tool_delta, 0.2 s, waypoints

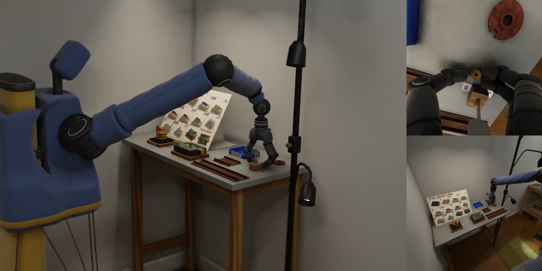R 264 788 2547, 0 100 0, 81 0 -59, 25, tips 0 -24 159, 15 23 160, -15 23 160. Base. Camera 1658, 0 25 97, 100 -1 0

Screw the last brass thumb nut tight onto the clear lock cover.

R500500506500501501485t500505500i500490500m500490500 B500500500
